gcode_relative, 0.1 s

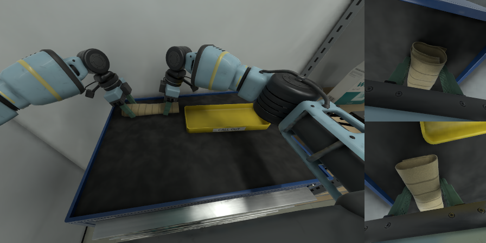R 616 6 16, 0 31 -95, -100 3 1, 58. L 619 146 16, 0 -31 -95, 100 -3 1, 58. Base. Camera 193 -11 354, 69 -9 -72, -13 -99 0

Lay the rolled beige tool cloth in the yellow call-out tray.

T1 G91 G1 X-0.5 Y0.0 Z0.1
T2 G91 G1 X-0.5 Y0.1 Z0.0
